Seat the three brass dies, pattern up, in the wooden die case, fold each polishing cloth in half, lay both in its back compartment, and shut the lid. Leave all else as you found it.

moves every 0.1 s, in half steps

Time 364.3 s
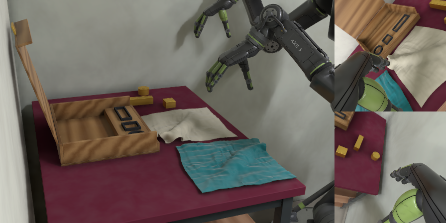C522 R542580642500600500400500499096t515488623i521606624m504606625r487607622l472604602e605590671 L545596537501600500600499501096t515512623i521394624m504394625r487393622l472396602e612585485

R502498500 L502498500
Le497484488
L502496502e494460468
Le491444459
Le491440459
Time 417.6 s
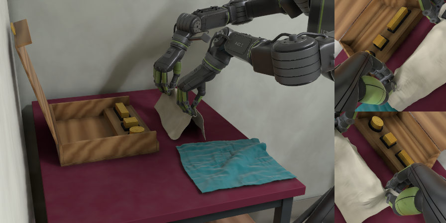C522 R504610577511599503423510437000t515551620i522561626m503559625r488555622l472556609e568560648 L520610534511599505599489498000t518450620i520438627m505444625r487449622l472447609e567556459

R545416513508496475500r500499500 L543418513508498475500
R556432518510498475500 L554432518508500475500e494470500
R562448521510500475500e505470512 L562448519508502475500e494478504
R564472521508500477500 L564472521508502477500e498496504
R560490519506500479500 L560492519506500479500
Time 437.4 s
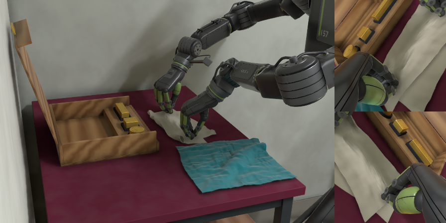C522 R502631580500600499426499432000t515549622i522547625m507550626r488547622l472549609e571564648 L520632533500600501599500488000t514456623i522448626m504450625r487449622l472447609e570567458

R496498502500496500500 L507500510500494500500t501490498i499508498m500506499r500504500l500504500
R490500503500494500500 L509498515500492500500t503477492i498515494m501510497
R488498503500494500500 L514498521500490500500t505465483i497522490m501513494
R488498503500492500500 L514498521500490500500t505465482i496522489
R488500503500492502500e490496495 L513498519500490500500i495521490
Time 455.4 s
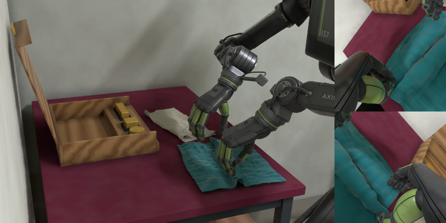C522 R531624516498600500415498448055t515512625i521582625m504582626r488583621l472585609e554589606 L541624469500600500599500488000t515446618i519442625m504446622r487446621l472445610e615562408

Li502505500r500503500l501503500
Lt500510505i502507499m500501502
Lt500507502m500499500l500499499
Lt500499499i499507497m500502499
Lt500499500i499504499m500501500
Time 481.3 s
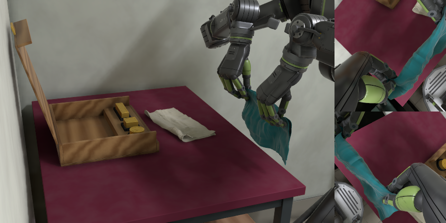C522 R553595520539591513431538439000t516543625i522554627m502548626r487547622l472549610e541570599 L568596479539591514592462496000t517449620i525441627m504444626r488451622l472449609e613545406

hold
hold
hold
hold
hold
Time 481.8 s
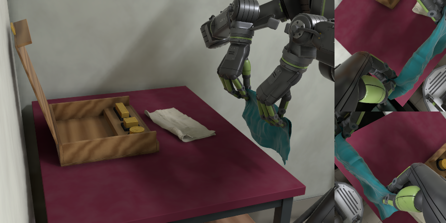C522 R553595520539591513431538439000t516543625i522554627m502548626r487547622l472549610e541570599 L568596479539591514592462496000t517449620i525441627m504444626r488451622l472449609e613545406

hold
hold
hold
hold
hold
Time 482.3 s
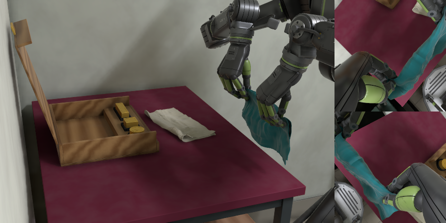C522 R553595520539591513431538439000t516543625i522554627m502548626r487547622l472549610e541570599 L568596479539591514592462495000t517449620i525441627m504444626r488451622l472449609e613545406

hold
hold
hold
hold
R496508500 L496508500
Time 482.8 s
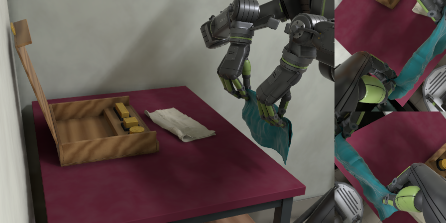C522 R553596520538591513431538439000t516543625i522554627m502548626r487547622l472549610e541570599 L568596479538591513592462496000t517449620i525441627m504444626r488451622l472449609e613545406

R488522497500500502500 L490522497
R477540494498500504500 L479540494498500502500
R469554490498500504500 L469552490498500504500
R461558487498500504500 L459558489498500506500
R457558485496500506500 L455558485498500506500
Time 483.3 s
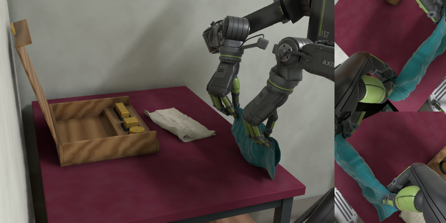C522 R545609517536593512430535438000t516543625i522554627m502548626r487547622l472549610e543575600 L559609476536592513593464496000t517449620i525441627m504444626r488451622l472449609e612551407

R451552484497500508500 L451552484497500508500
R449548484497500508500 L448546482497500508500
R448542482497500508500 L448542482499500508500
R450538482496500506500 L448538482499500508500
R451534484496502506500 L451534484496500506500
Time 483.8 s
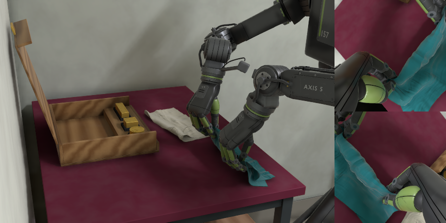C522 R530621511530595510428529438000t516543626i522554627m502548626r487547622l472549610e545578598 L544622471530595511595470496000t517449620i525441627m504444626r488451622l472449609e608557410

R453530486497502508500 L453528484496498506500e479508514
R459524485499500508500 L459524487497498508500e483506511
R465520489498500506500 L465520489
R473514492496500504500 L475516492498500504500
R484508495t504540479 L484508495i494525489
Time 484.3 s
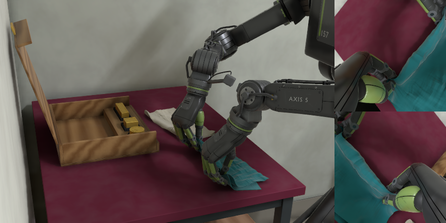C522 R520628508525596508426525437000t516543626i522554627m502548626r487547622l472549610e545579594 L534628467526596509597474497000t517449620i525441627m504444626r488451622l472449609e603559413

R494504498t502528487i497483493m502495496r500505501l499504500 L494504498t501488493i495518492m500506495r500496500l499496501
R500502500500500502500t500504496i499501499m502508499r499513501l499512501 L500500502500500502500t499508501i496504497m500497498r500489501l499491501
R502500502t499486499i499510499m501517501r500516501l499518500 L502500502t498522504i497494498m500491499r500485501l500484500
Rt500482499i501512499m501514500r501511499l501515500 Lt499526505i498493498m501490500r500490499
Rt500481500i500513498m501513500r501508499l501508499 Lt500523504i498492499m500492500r500492499l501493499
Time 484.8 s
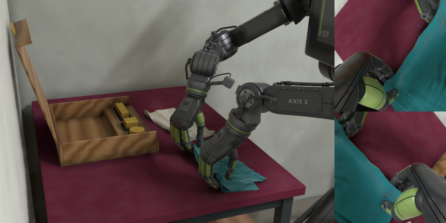C522 R519629507525597508426524437018t515531624i521564626m503563625r487562622l472567610e545580593 L534629467525596509597475497019t515469624i522435625m504435625r488438622l472434609e603560413

Rt500492500i500506499m501506499r500505499l501504499 Lt500509501i499496500m500497500r500495499l501496500
Rt500499500i500501500m501503500r500504500 Lt500501500
Ri500498500l500501500 Li500501501
Ri500498500m500499500 Lt500498500
Rt500496500i500504500m500504500r500505500l500504500 Lt500504500i500496500m500496500r500495500l500495500
R502498502498500504500t500484500i500516500m500515500r500515500l501513500 L502496502498500504500t500515500i500484500m500484500r500484500l500487500
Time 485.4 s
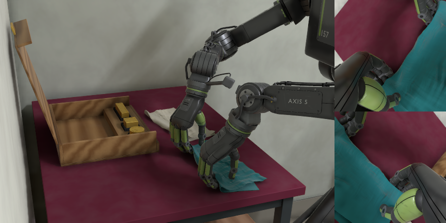C522 R519629508524597508426524437029t515525624i521569625m504569625r488569622l472571609e545580593 L534629467525597509597476497029t515475624i521431625m504431625r487431621l473429610e603560413

R502496502497500508500r500515500 L502496502497500508500t500515500l500487500
R504496502495500510500t500489500i500510500 L504496504495500512500l500490499
R506496504495500514500l500505500 L506496504495500514500m500497500l500494499
R506496504495500516500 L508496503495500514500
R504496502495500516500 L506496504495500514500
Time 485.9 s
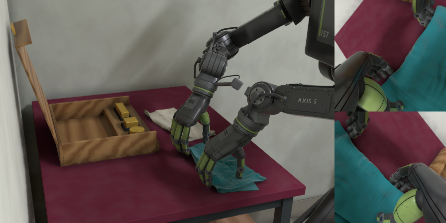C522 R520628508512599504424512437056t515511624i521582625m504582625r488582622l473584609e546581597 L534629467513599505599487498056t515488624i521418626m504418625r487417621l473415609e607561412

R504496502495500514500e503502512 L504496504495500516500
R504496502493500515500 L506496504495500516500
R504496502493500515500 L506496504493500517500
R506498504495500516500 L506496504493500517500
R506502504495500516500 L508500503493500517500
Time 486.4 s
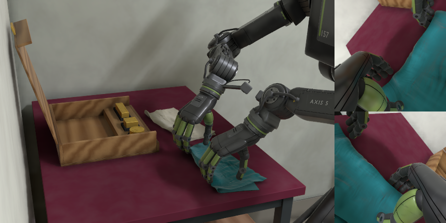C522 R520628508499600499423499436056t515511624i521582625m504582625r488583622l473585609e548583600 L535628467499600500600501498056t515489624i521418626m504418625r487417621l473415609e611564411

R506506502493500519500 L508506503493500517500
R506508502493500517500 L508510505495500516500
R506508504495500514500 L506508504495500514500e508510501
R506504502497502508500 L502504500497502508500
R506500500498504502500 L496498496498504504500
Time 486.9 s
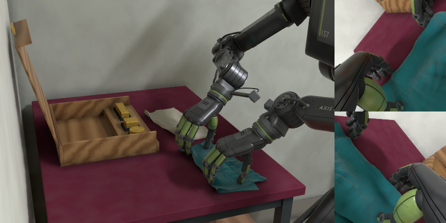C522 R521630507485599494423485437056t515511624i521582625m504582625r488583622l473585609e552587603 L535630468485599495599515497056t515489624i521418626m504418625r487417621l473415609e614567411

R508498499500506500500 L491498491500506500500
R510498499500508500500 L487498489500508500500
R510498497500510500500 L487498489500508500500
R512498497500510500500 L487498489500508500500
R512498497500508500500 L487498489500508500500
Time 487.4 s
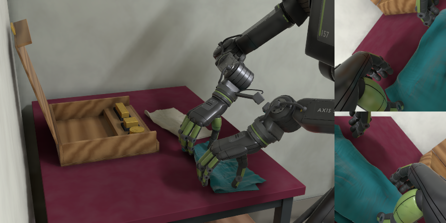C522 R523630507485599496419485444056t515511624i521582625m504582625r488583622l473585609e553589600 L532631464485599497598514490056t515489624i521418626m504418625r487417621l473415609e614565410

R510498497500508500500 L487498489500508500500
R508498499500508502500 L487498491500508500500
R508498499500506500500 L489496493500506500500
L496496496500504500500
L500498500
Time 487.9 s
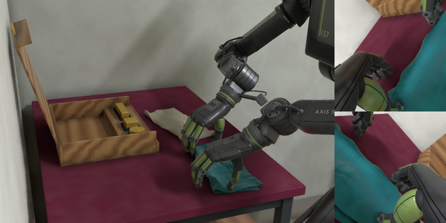C522 R525630506485599497416486448056t515511624i521582625m504582625r488583622l473585609e554591598 L529630462485599498598514484056t515489624i521418626m504418625r487417621l473415609e614562409

hold
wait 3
R500496502 L500494502
R500492500 L500492502
R498486500 L498486500
R496478500t500506500i500495500m500495500r500495500l500495500 L496478500t500494500i500506500m500506500r500505500l500506500
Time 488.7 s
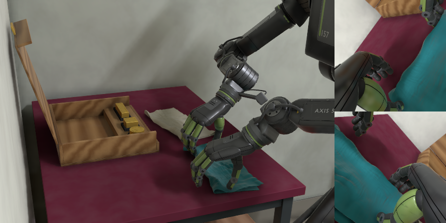C522 R524628506485599497416486448056t515511624i521582625m504582625r488583622l473585609e554590598 L529629462485599498598514484056t515489624i521418626m504418625r487417621l473415609e614562409

R494470500l500490500e486484497 L494468498i500510500m500510500
R490464499500500498500t500506500i500495500m500495500r500495500l500496500e482480495 L494462500500498498500t500494500i500505500m500505500r500505500l500506500
R484466501501498492500t500504500i500495500m500495500r500495500l500496500e482478495 L498466502501494492500t500496500i500505500m500505500r500505500l500506500
R480472504503496488500t500504500i500495500m500495500r500495500l500498500e482476497 L500472506503492488500t500496500r500505500
R476484506505496482500 L505482510505488482500l500503500
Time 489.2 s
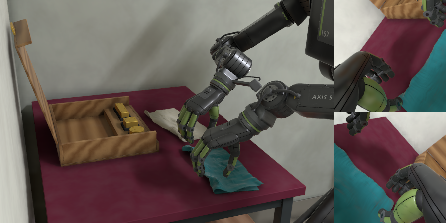C522 R521621506490599498416491446041t515519624i521574625m504574625r488575622l473576609e549585597 L528621462491600498599509488040t515481624i521427626m504427625r487425621l473425609e611557409

R474492506504494480500t500504500m500499500 L507492512504486480500t500497500i500503500
R480494506503494484500t501513498i500493499m500497499 L507496510505490484500t500490499i500506499m500503500
R488496505501498490500t500503500i500498500m500499500 L506496506503494490500t500499500i501500500m500500501
Rt500498500i500501500m499500500 Li500498500m500499500
R502498502500500498500 L502498502500498498500
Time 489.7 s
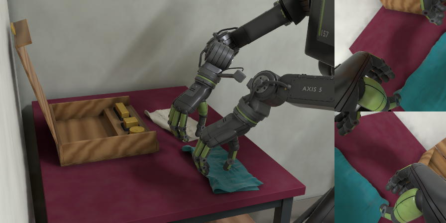C522 R516620507503600500417503444029t516527624i521569625m504571625r488573622l473575609e547581596 L529620464503600502600497496031t515475624i521430625m504429626r488427621l473425609e608556410

Rm500501500
R500498502
hold
hold
R502498500 L504498500
R506498496 L506498496 B501498499
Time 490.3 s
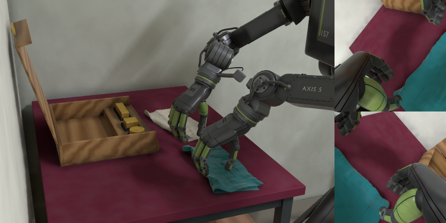C522 R517620506504600500417503444036t515522624i521572625m504572625r488573622l473575609e547581596 L529620463504600502600496497036t515478624i521428625m504427625r488427621l473425609e608556410

R507498489500498500500 L509498491 B502495498
R509498485 L513498487 B502493497
R513498483500498500500 L515498481500498500500 B503491496
R516498477 L518496477 B504490495
R520498470500498500500 L522496472498498500500 B504488494
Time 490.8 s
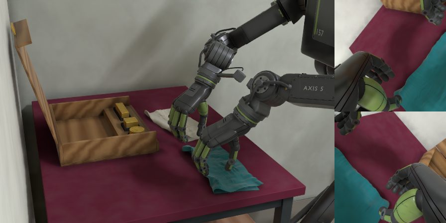C522 R517620506504600501417503444036t515522624i521572625m504572625r488573622l473575609e545582596 L529620463504600502600497496036t515478624i521428625m504427625r488427621l473425609e609555411

R520498468500496500500 L524498470498498500500 B504487494
R522496468 L526498468500496500500e531486486 B505486493
R521498466 L526496468 B505486493
R521498466500498500500 L524496468500498500500 B505486493
R521496466500496502500e498494468 L526498468500496500500 B505486494
